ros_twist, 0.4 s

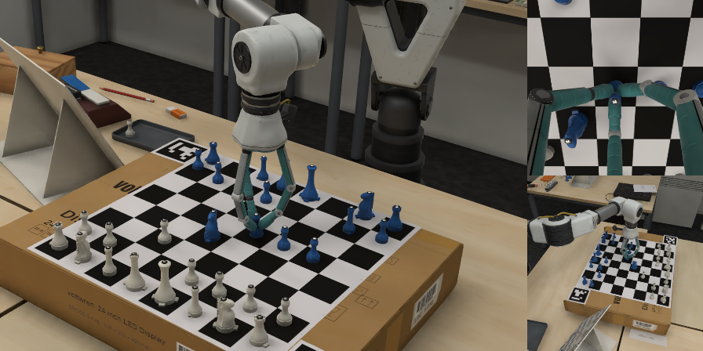R 704 -57 130, -1 0 -100, 66 75 -1, 5, tips 0 -8 199, 8 5 199, -8 4 199. Base. Camera 1760 398 815, -82 -35 -46, -41 91 4

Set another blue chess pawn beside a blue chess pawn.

twist: {linear: {x: 0.000, y: 0.000, z: -0.003}, angular: {x: 0.00, y: 0.00, z: 0.00}}
gripper: {position: 0.010}
thumb: {thumb_x: 0.000, thumb_y: -0.016, thumb_z: 0.003}
index: {index_x: 0.015, index_y: 0.008, index_z: 0.004}
middle: {middle_x: -0.016, middle_y: 0.009, middle_z: 0.004}
cmd_vel: {linear: {x: 0.000, y: 0.000}, angular: {z: 0.000}}
